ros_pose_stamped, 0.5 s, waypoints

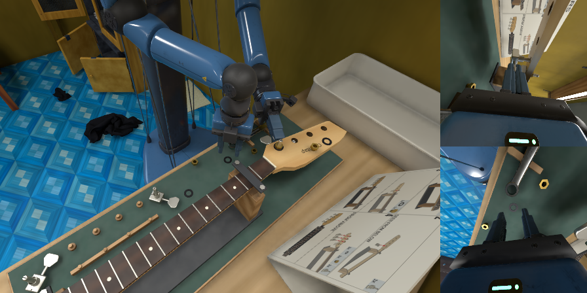R 418 -136 67, 0 0 -100, 80 60 0, 35. L 490 -26 102, 84 -52 -16, 14 -9 99, 4. Base. Camera 697 -456 605, -44 44 -78, 66 75 6
right_pose: {position: {x: 0.4183, y: -0.1359, z: 0.0672}, orientation: {x: -0.448, y: -0.894, z: 0.000, w: 0.000}}
right_gripper: {position: 0.0354}
left_pose: {position: {x: 0.4903, y: -0.0264, z: 0.1018}, orientation: {x: 0.666, y: 0.371, z: 0.314, w: 0.565}}
left_gripper: {position: 0.0037}
base: {forward: 0.0000, left: 0.0000, turn_left: 0.000}

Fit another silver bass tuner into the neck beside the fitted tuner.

right_pose: {position: {x: 0.4184, y: -0.1361, z: 0.0681}, orientation: {x: -0.448, y: -0.894, z: 0.000, w: 0.000}}
left_pose: {position: {x: 0.4967, y: -0.0298, z: 0.1111}, orientation: {x: 0.618, y: 0.345, z: 0.343, w: 0.618}}
left_gripper: {position: 0.0000}
base: {forward: 0.0001, left: 0.0000, turn_left: 0.000}
